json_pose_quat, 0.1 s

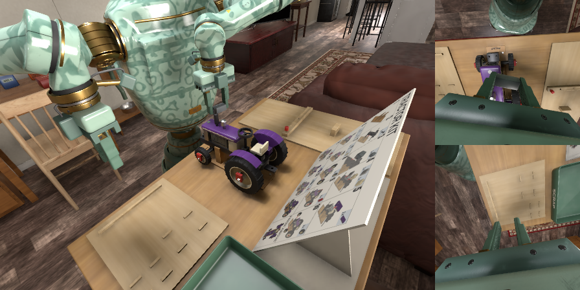R 430 -368 233, 1 1 -100, 98 18 1, 29. L 341 -26 174, 0 1 -100, 11 99 1, 47. Base. Camera 829 -388 498, -64 45 -61, 63 77 -9
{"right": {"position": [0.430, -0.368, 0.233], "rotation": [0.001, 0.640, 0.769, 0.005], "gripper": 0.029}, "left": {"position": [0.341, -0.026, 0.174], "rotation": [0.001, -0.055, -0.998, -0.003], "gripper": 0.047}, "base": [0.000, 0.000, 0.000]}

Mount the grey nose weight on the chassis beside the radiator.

{"left": {"position": [0.318, -0.059, 0.175], "rotation": [0.001, 0.028, -1.000, -0.004], "gripper": 0.037}}
